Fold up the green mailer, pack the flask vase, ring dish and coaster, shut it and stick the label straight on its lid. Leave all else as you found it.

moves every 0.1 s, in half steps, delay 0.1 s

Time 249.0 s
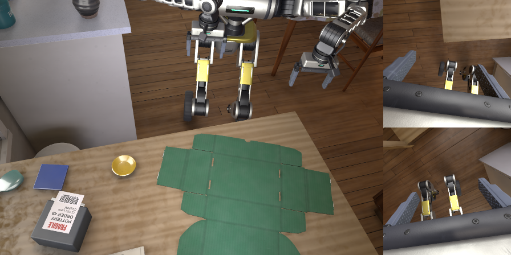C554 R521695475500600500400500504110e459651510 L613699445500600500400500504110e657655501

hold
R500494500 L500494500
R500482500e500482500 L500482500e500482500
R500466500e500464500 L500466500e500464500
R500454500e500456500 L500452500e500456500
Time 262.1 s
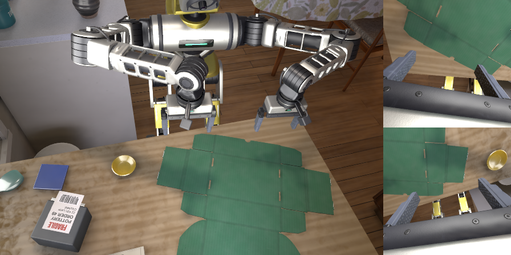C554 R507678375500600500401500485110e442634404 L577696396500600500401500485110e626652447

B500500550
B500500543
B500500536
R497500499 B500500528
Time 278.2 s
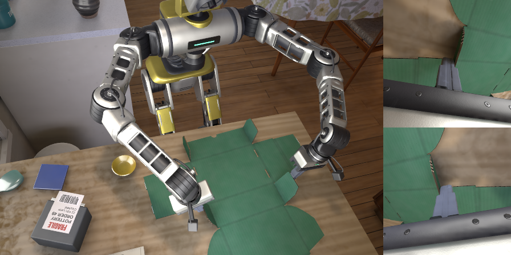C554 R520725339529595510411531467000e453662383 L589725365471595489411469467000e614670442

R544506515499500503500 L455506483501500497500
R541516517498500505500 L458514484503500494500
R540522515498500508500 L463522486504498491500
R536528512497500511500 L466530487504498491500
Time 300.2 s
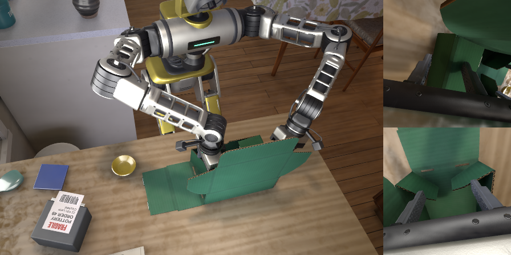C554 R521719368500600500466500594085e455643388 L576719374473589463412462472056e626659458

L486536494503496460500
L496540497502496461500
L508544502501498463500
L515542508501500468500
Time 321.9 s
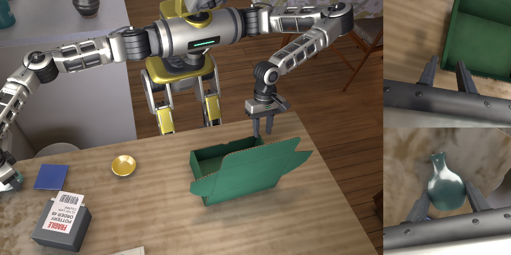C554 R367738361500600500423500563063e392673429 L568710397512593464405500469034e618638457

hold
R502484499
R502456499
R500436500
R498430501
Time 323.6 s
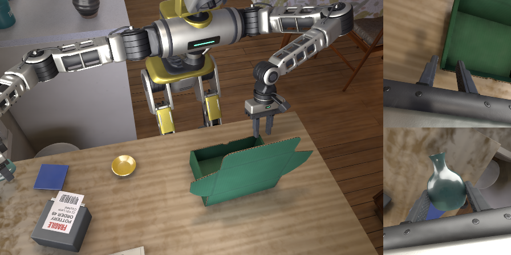C554 R368718362500600500422500563063e391673430 L568710397512593464405500469034e618638457

R582460506500508500500
R600482505502510499500
R608494506502512499500
R610500507501512497500e502510504
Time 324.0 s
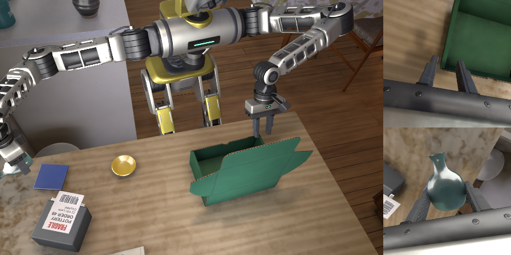C554 R386710363499600500426500568063e390674432 L568710397512593464405500469034e618638457

R611502509501510497500
R612500506499510498500
R612500506502510499500
R613500508502510499500
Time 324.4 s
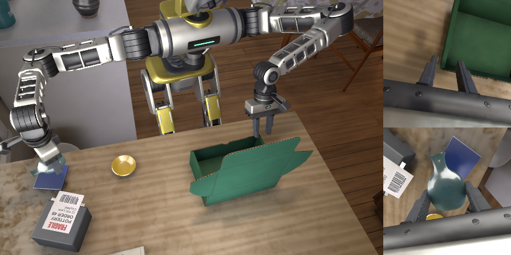C554 R410710364499600499432500573063e390674432 L568710397512593464405500469034e618638457

R613502508501512497500
R612502506501512497500
R612502506501510497500
R610500507500510500500
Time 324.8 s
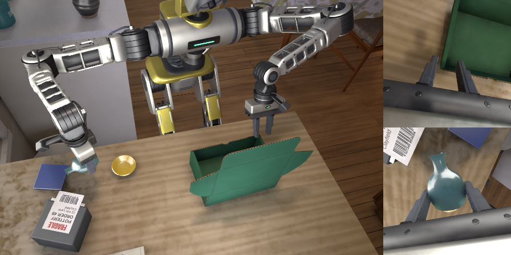C554 R434710366500600500438500579063e393670425 L568710397512593464405500469034e618638457

R611500509500510500500e534462448
R613502508501510497500e541458444
R610500507501512497500e549458442
R610500507499512498500e555464441
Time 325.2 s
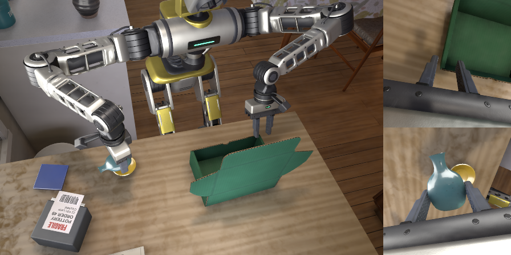C554 R458710367500600500445500583063e400662414 L568710397512593464405500469034e618638457

R610500507499510498500e564466441
R610500507502510499500e572462444
R609500505502510499500
R609500505499510498500
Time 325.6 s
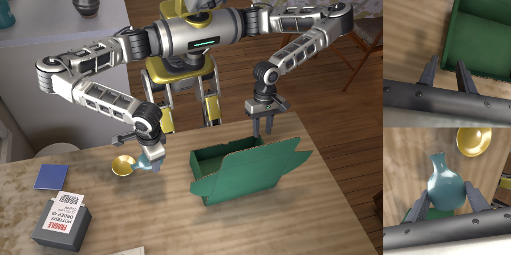C554 R485710369499600500453499588063e419652398 L568710397512593464405500469034e618638457

R610500507499510498500
R610500507499512498500
R610498507499512498500e598480468
R608500508500510500500e600480476
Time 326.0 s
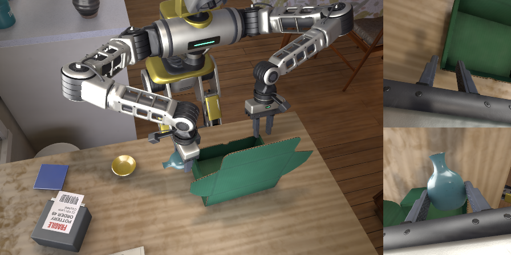C554 R506710370500600500460500591063e434649391 L568710397512593464405500469034e618638457

R609500505499510498500
R608502506499510498500
R599510506499510498500
R568538504
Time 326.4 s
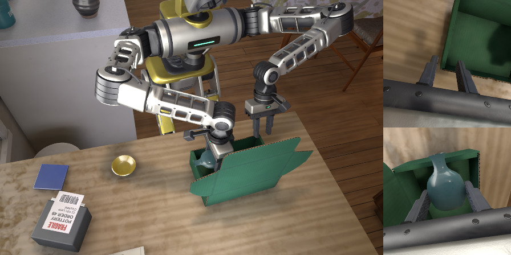C554 R529710372500600500467500594063e456646386 L568710397512593464405500469034e618638457

R532568501500502500500
R508582498
R500580500
R498568501
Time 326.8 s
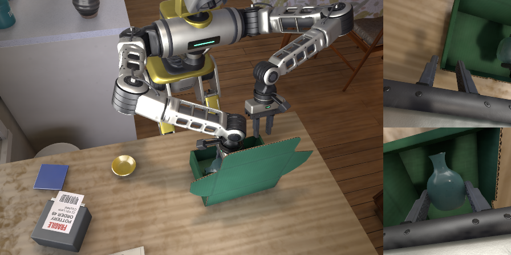C554 R536725372500600500469500595063e467653385 L568710397512593464405500469034e618638457

R498554501
R499538498e504514498
R499526498e504504500
R500512500e500502500
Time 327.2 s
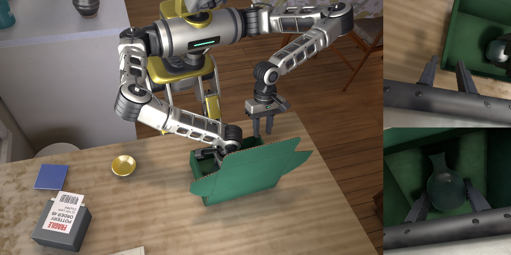C554 R536736372500600500469500595063e468659384 L568710397512593464405500469034e618638457

hold
hold
R500500500500500500513
hold
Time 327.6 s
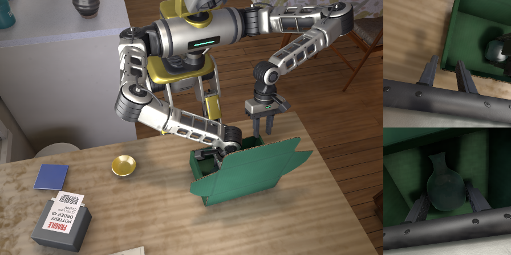C554 R536737372500600500469500595063e468659384 L569710397512593464405500469034e618638457

hold
hold
R500498500
R500482500
R500464500
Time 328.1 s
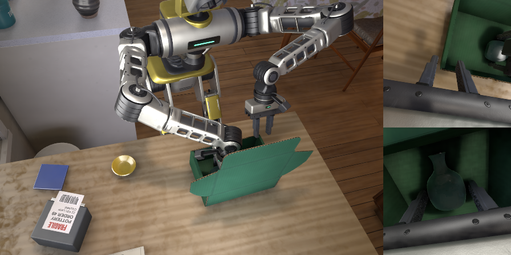C554 R536736372500600500469500595076e468659384 L568710397512593464405500469034e618638457

R500452500
R500444500
R500432500
R500424500
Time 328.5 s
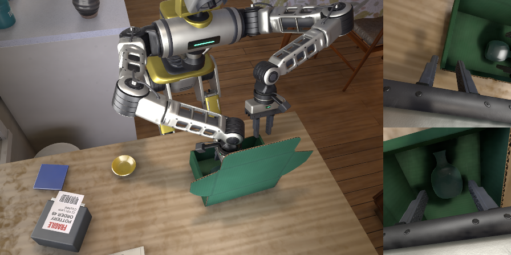C554 R536725372500600500469500595076e467654384 L568710397512593464405500469034e618638457

R500426500
R493436499
R463458499500504500500
R428478497500506500500e431480507
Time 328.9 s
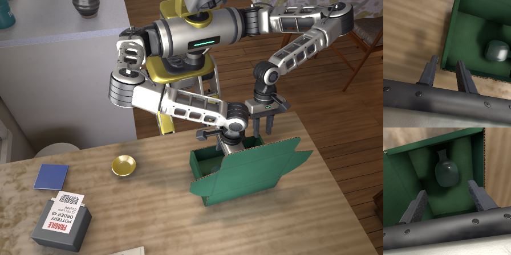C554 R534710372500600500469500595076e465648386 L569710397512593464405500469034e618638457

R404488494500506500500
R395488495500508500500
R391488495501508502500
R389486496501508502500
